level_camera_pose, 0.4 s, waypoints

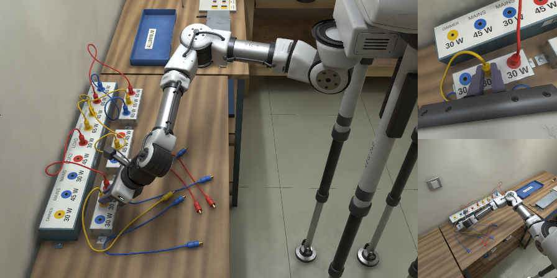R -282 921 751, -68 73 10, 16 1 99, 13. Base. Camera 1804, -1 69 73, 100 1 0
R429730438432573510516501599013 B500500500

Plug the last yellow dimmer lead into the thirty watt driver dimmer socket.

R429735438432573511516500599000
